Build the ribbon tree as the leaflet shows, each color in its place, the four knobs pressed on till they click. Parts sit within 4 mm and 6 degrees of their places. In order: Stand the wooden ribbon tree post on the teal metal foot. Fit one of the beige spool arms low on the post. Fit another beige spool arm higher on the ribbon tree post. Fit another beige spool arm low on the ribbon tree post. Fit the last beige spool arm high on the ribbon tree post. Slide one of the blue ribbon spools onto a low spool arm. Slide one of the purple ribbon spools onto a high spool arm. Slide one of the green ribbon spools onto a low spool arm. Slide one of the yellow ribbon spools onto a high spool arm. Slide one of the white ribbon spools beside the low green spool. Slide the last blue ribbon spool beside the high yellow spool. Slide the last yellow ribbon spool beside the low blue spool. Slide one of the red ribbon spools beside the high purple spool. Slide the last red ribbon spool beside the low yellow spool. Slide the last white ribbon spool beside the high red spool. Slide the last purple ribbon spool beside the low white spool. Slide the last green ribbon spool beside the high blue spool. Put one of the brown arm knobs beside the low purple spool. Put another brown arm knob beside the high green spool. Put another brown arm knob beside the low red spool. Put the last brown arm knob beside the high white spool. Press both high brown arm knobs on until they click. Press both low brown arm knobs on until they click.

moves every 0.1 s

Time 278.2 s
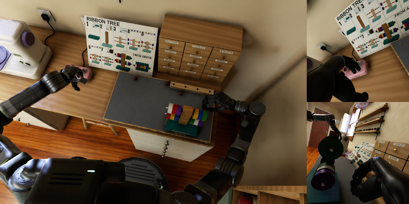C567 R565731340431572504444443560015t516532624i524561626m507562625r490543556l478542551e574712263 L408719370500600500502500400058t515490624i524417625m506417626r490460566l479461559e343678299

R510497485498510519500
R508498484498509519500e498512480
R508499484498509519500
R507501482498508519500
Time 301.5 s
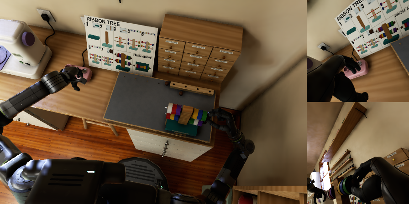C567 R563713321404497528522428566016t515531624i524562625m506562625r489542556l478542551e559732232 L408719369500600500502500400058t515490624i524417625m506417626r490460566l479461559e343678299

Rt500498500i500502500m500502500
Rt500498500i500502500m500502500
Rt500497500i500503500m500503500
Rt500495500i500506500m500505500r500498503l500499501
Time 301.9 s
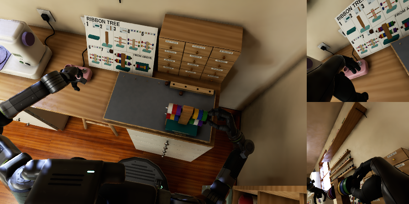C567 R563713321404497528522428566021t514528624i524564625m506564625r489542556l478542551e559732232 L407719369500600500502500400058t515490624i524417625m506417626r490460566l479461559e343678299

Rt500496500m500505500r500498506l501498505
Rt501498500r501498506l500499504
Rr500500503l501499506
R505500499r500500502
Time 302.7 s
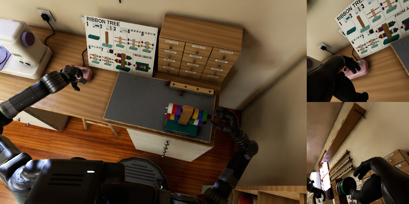C567 R568714320404497528522428566029t515525624i524569625m506569625r490540564l478539559e561731233 L408719369500600500502500400058t515490624i524417625m506417626r490460566l479461559e343678299

hold
R501499499
hold
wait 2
R498500502 B500500498
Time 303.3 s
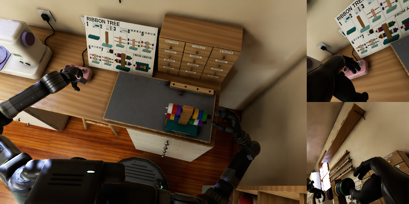C567 R569713319404497528522428566029t515525624i524569625m506569625r490540566l479539560e562730233 L408719369500600500502500400058t515490624i524417625m506417626r490460566l479461559e343678299

R496500504500499500500 B500500495
R494500507500498500500 B500501491
R493499510500497500500 B500501488
R491499513500496500500e503498511 B501501484
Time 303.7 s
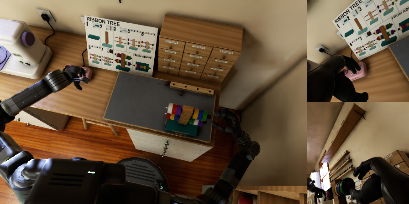C567 R569713319404497528522428566029t515525624i524569625m506569625r490540566l479539560e561730234 L411719371500600500499500400058t515490624i524417625m506417626r490460566l479461559e345678301

R489499515500496500500e502498513 B501500482
R489500516500496500500e501498515 B500501480
R488499517500496500500e499498517 B500501479
R487499517500495500500e499498518 B501501477
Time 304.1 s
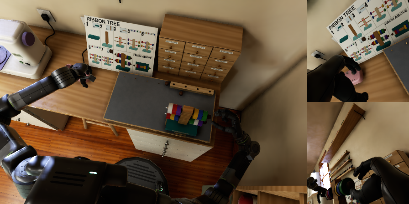C567 R569713319404497528522428566029t515525624i524569625m506569625r490540566l479539560e561730234 L419719374500600500493500400058t515490624i524417625m506417626r490460566l479461559e348678308

R486499518500495500500e499498518 B501501477
R487500518500495500500 B500501477
R487499517500496500500 B500501478
R488499515500496500500 B501500480
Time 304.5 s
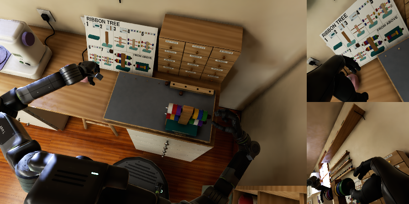C567 R569714319404497529522428566029t515525624i524569625m506569625r490540566l479539560e561729234 L428719377500600500487500401058t515490624i524417625m506417626r490460566l479461559e353678316

R489500514500496500500 B501500482
R491499512500497500500 B500501485
R493499510500497500500 B500501488
R494499506 B500500491
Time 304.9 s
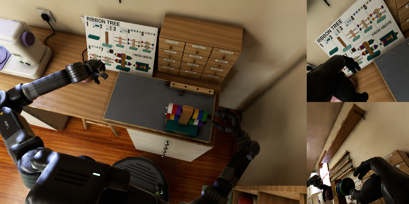C567 R569714319404497528522428566029t515525624i524569625m506569625r490540566l479539560e560728235 L433719379500600500482500402058t515490624i524417625m506417626r490460566l479461559e356678321

R496499504 B500500494
hold
hold
hold
L507498500499504501500t500496500i500503500m500504500
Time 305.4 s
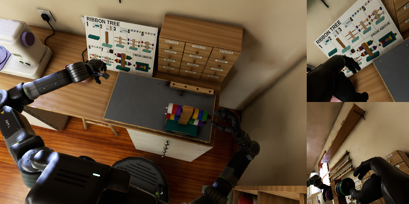C567 R569714319404497529522428566029t515525624i524569625m506569625r490540566l479539560e560728235 L434719379500600500482500402058t515490624i524417625m506417626r490460566l479461559e357678322

L515497501497508501500t500491500i500509500m500509500
L527499503496513502500t500488500i500512500m500513500
L535503504495517502500t500497500i500504500m500504499
L542508504495520501500t500493499i500503499m500504498r500500499
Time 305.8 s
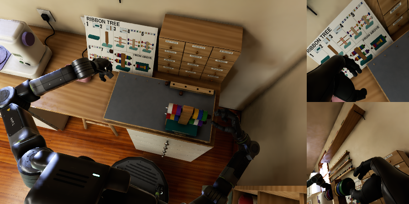C567 R569714319404497529522428566029t515525624i524569625m506569625r490540566l479539560e560728235 L443719380497600495467495406038t515480624i524427625m506428626r490460566l479461559e364680327

L546510503495520501500t499500500i500503500m500503500r500499500
L549512502495520500500t500497500
L552513501496521500500t500500501i500499500m500499500
L553513500496521499500t501487498i499505499m500505498r500500498l500500499
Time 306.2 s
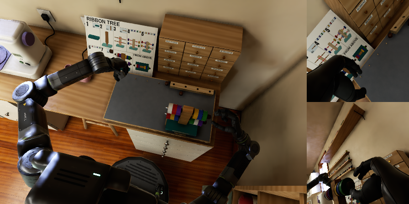C567 R569714320404497529522428566029t515525624i524569625m506569625r490540566l479539560e560728235 L461724381494599489443488419034t515478624i524429625m506430625r490459566l479461559e378684335

L554513499497521499500t500499500i500501500m500501500r500501500l500500501
L555514498498521498500t500494499i500503500m500503500l500501500e544507512
L555514497499521498500t500504501i500499501m500499501r500500501l500500501e545505510
L556513496500521497500
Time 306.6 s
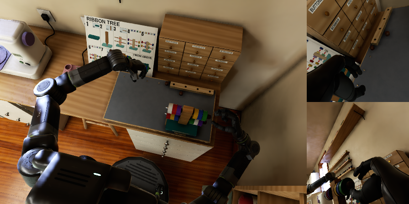C567 R569714320404497529522428566029t515525624i524569625m506569625r490540566l479539560e560728235 L482730381492599487422486439026t515473624i524431625m506432625r490460566l479461559e396687340

L555513495500521497500
L554512494501521496500
L554512492502521496500
L554511490504521495500
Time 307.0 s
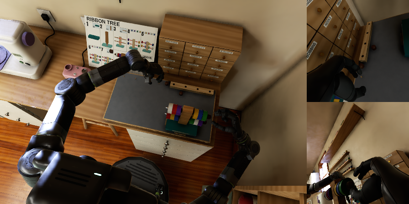C567 R569714319404497529522428566029t515525624i524569625m506569625r490540566l479539560e559728235 L504735379493599490408490463029t515475625i523431626m506431625r490460566l479461560e415689341

L553511489505520496500
L551510488506520496500
L549510487507519496500
L544509486508518496500
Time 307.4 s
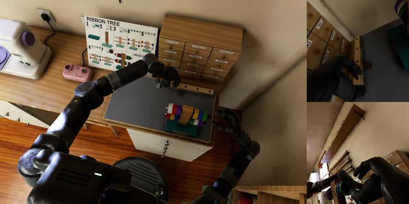C567 R569714319404496529522428566029t515525624i524569625m506569625r490540566l479539560e559728235 L524740375496600498401496488029t515475625i523431626m506431625r490460566l479461560e434690337

L539509486507516496500
L529509488505511497500
L520510491503506499500e523495491
L510507495e512494495
